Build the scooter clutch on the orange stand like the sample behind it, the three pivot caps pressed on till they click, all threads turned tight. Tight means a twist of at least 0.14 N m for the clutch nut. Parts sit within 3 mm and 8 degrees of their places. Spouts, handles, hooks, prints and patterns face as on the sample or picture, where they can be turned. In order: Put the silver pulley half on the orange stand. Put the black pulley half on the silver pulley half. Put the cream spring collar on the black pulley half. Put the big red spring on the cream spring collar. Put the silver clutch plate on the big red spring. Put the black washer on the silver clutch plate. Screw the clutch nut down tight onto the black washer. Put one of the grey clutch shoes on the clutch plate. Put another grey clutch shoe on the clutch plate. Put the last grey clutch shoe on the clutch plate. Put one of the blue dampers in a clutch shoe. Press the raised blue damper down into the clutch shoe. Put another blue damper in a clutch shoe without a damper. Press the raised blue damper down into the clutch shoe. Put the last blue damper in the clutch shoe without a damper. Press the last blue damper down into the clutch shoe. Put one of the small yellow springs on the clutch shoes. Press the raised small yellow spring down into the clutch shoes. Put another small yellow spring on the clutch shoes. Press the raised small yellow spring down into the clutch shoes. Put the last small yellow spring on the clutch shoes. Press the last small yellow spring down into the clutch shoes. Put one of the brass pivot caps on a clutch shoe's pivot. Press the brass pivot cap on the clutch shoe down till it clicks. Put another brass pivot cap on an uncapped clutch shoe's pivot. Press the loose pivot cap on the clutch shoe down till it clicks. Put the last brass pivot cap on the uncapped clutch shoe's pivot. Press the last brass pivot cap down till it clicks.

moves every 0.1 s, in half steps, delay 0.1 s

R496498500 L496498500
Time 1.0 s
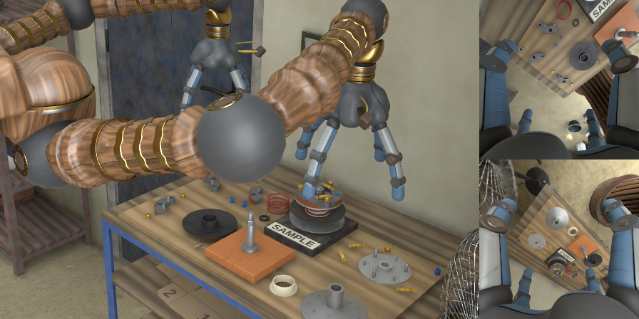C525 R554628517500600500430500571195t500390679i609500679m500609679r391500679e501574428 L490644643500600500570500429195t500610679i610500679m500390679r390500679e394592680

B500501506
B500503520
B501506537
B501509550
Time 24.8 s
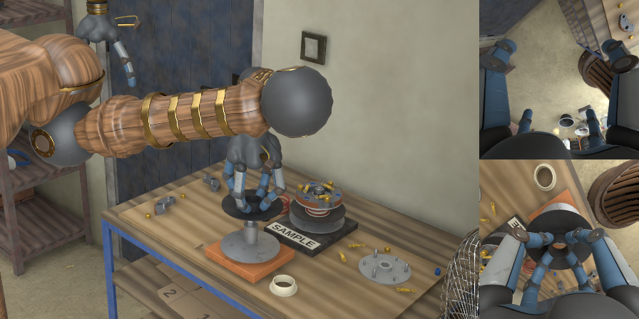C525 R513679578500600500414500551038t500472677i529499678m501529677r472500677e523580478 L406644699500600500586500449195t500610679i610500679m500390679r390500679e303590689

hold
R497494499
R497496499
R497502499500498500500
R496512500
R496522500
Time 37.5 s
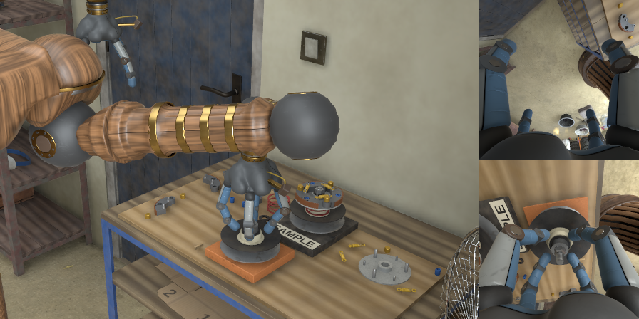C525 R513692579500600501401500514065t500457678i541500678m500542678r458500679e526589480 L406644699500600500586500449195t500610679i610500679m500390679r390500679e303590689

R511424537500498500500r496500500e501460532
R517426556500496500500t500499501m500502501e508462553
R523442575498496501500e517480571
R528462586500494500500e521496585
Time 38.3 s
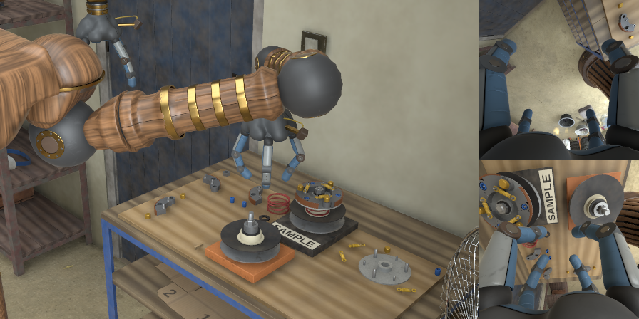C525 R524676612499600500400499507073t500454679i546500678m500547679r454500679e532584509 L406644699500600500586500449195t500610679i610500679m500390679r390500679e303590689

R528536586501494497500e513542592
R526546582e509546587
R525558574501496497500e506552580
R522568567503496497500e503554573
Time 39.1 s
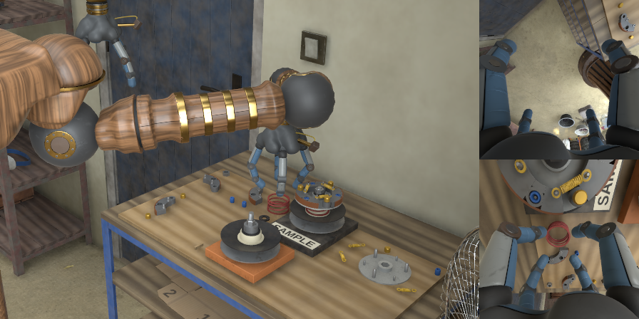C525 R534701639500600500400500501073t500454679i546500678m500547679r454500679e534603537 L405644699500600500586500449195t500610679i610500679m500390679r390500679e303590689

R499520498
R499506498
hold
hold
R497506499
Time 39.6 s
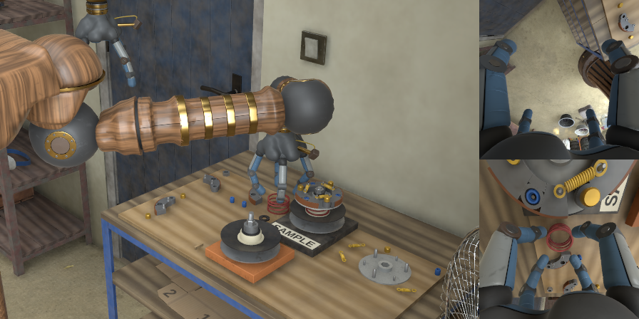C525 R534704639500600500400500501073t500454679i546500678m500547679r454500679e534605538 L405644699500600500586500449195t500610679i610500679m500390679r390500679e303590688

R497516497
R498526496
R498532496
R497528499
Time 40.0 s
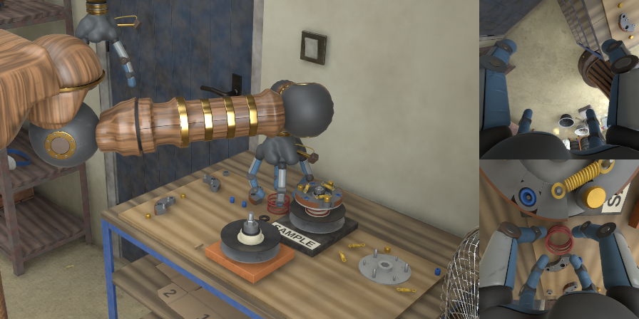C525 R534708639500600500400500501073t500454679i546500678m500547679r454500679e534608538 L405644699500600500586500449195t500610679i610500679m500390679r390500679e303590688

R497518499
R499508498
Re498500512
R497496499
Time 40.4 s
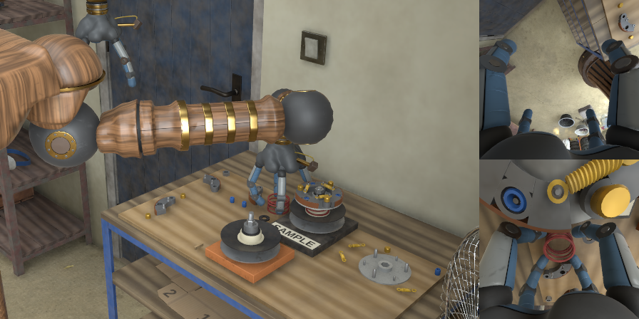C525 R534712638500600500400500501073t500454679i546500678m500547679r454500679e534610538 L405644699500600500586500449195t500610679i610500679m500390679r390500679e303590689

Rt500504500i498500501m500497500r503500500
Rt500509500i493500501m500491500r508500500
Ri489500500m500488500r512500500
Rt500506500i494500500m500494500r505500500
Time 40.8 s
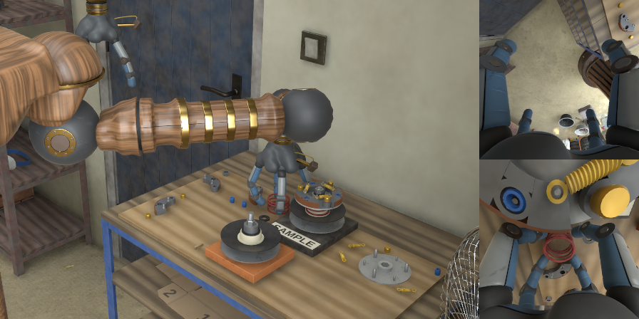C525 R534712639500600500400500501062t500460679i543500679m500542679r458500679e534609538 L405644699500600500586500449195t500610679i610500679m500390679r390500679e303589689

Rt500504500i494500500m500495500r505500500
Rt500504498i496500498m501495497r504500498
Rt500508496i489500495m501488494r511500495
Rt500512494i483500492m500481491r517500492
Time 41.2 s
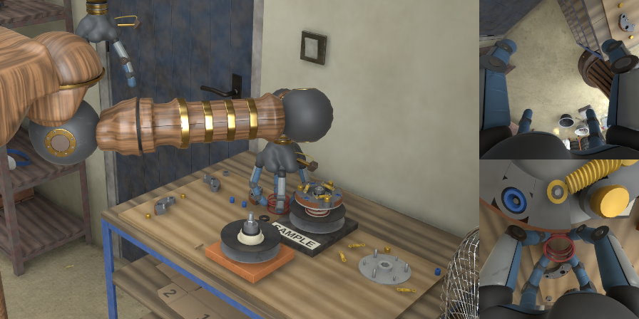C525 R534712638500600500400500501054t500463679i537500679m500537679r463500679e534609538 L405644699500600500586500449195t500610679i610500679m500390679r390500679e303589689

Rt500512495m500482493
hold
Rm500484494r515500494
hold
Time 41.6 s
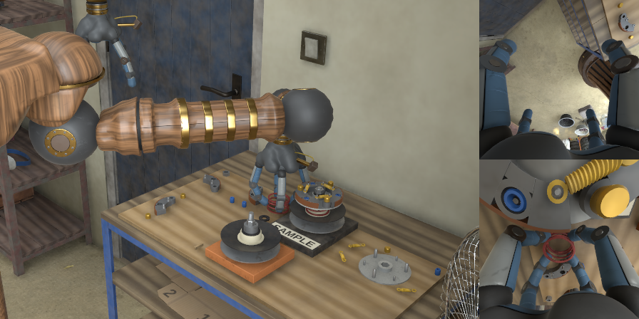C525 R534712638500600500400500501052t500464678i536500678m500536678r464500678e534609538 L405644699500600500586500449195t500610679i610500679m500390679r390500679e303589689

hold
R497486499
R497470499
R498446494
R494428485e499460487
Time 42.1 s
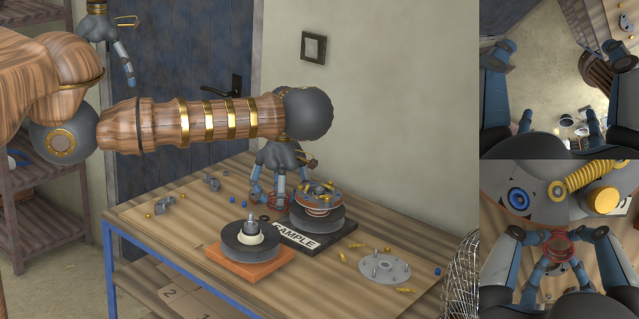C525 R534708639500600500400500501052t500464678i536500678m500536678r464500678e534606537 L406644699500600500586500449195t500610679i610500679m500390679r390500679e303589689

R487416464e499444468
R479412446499500498500
R474420429501500497500
R469432418e496454424
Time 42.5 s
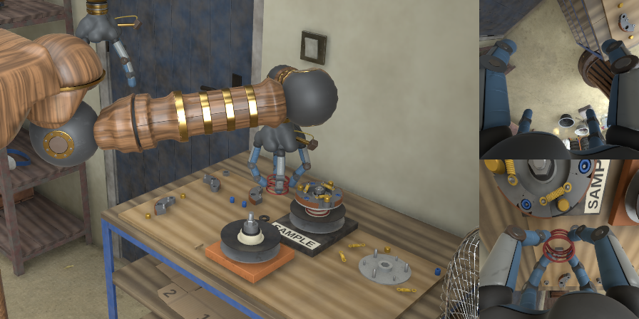C525 R531690630502600501400502501052t500464678i536500678m500536678r464500678e534593524 L405644699500600500586500449195t500610679i610500679m500390679r390500679e303590689

R469442411e492458421
R466452406500500500500e488462416
R465460402e484466411
R464466400e480472413
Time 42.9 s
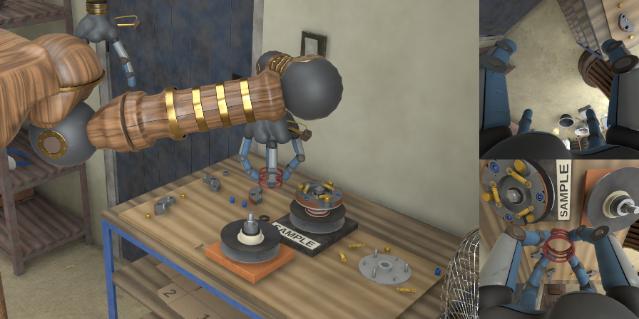C525 R525679613503600502400503501052t500464678i536500678m500536678r464500678e532585509 L405644699500600500586500449195t500610679i610500679m500390679r390500679e303590689

R463474398500500500500e475476411
R461484399e472482410
R464498406500500500500e472492420
R471510421e476500434
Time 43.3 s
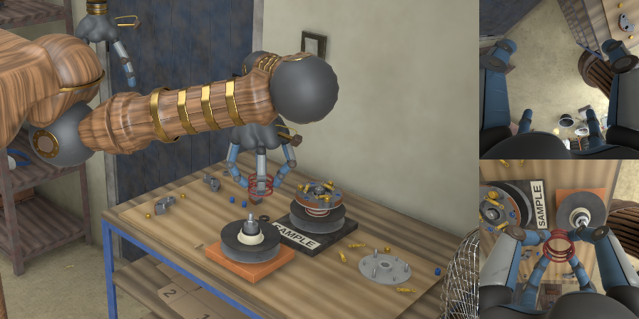C525 R516674588504600503400504501052t500464678i536500678m500536678r464500678e524579482 L405644699500600500586500449195t500610679i610500679m500390679r390500679e303590689

R480518448
R489522474
R494516492
hold
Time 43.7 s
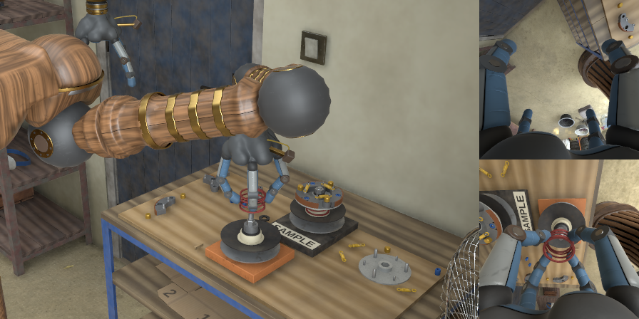C525 R513677578504600503400504501052t500464678i536500678m500536678r464500678e522580476 L405644699500600500586500449195t500610679i610500679m500390679r390500679e303590689

hold
R497496497
hold
hold
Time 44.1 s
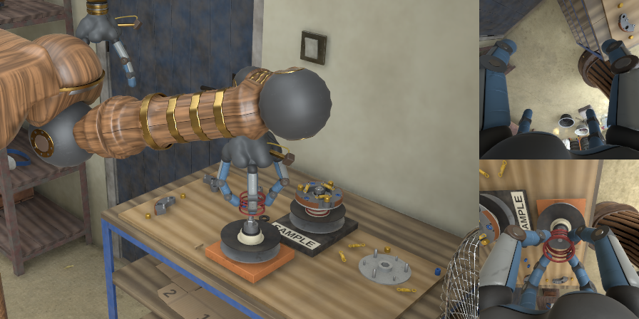C525 R513678578503600503400503501052t500464678i536500678m500536678r464500678e522581476 L405644699500600500586500449195t500610679i610500679m500390679r390500679e303590689

R497502499
R497508499502500499500t500512495m499484493r515501494
R497516499
R497524497503500497500
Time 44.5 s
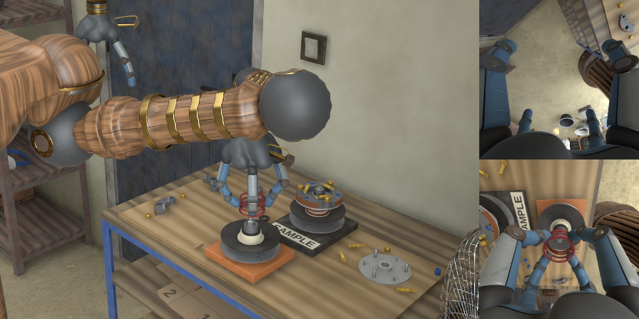C525 R513679578504600503400504501052t500464678i536500678m499536678r464500678e522581476 L406644699500600500586500449195t500610679i610500679m500390679r390500679e303590689

R496532500e509518511
R496540500e512522512
R497542499e513528514
R497542499e512526512
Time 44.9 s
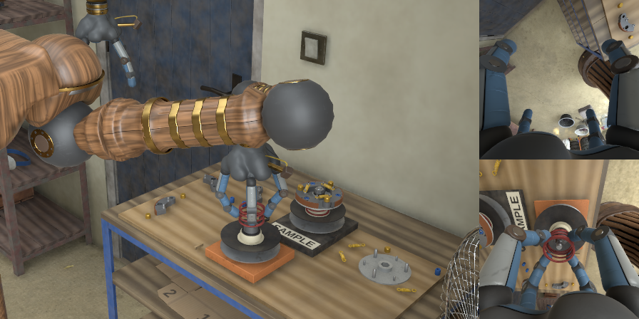C525 R513688578505600504400505501052t500464678i536500678m499536678r464500678e524587477 L405644699500600500586500449195t500610679i610500679m500390679r390500679e303590689

R497534499e510522509
R497526499
R497518497i486499495
R497510499
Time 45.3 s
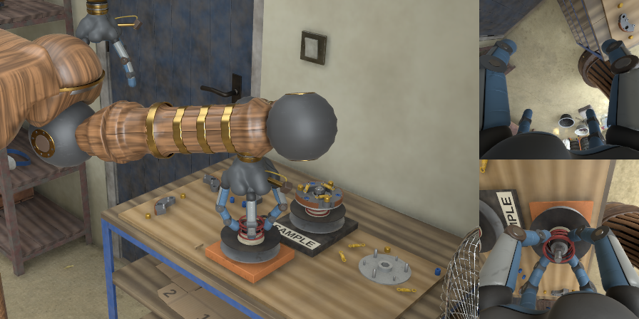C525 R513696578505600504400505501052t500464678i536500678m499536678r464500678e526591478 L406644699500600500586500449195t500610679i610500679m500390679r390500679e303590689

hold
R497498499
R497498499
hold
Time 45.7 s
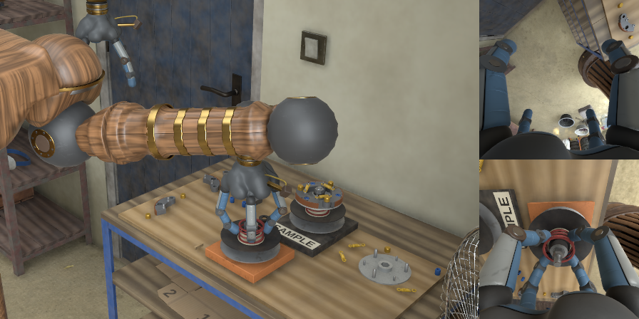C525 R513697578505600505400505501052t500464678i536500678m499536678r464500678e526592478 L406644699500600500586500449195t500610679i610500679m500390679r390500679e303590689

Rt500509496i489499496m500487495r512501495
Rt500503499i496500499m500496499r504500499
Rt500499500i501500500m500501500r499500500
Rt500499500i501500500m500501500r499500500
Rt500498500i502500500m500502500r498500500
Rt500498500i502500500m500502500r498500500
Rt500495500i505500500m500505500r496500500
Rr496500500
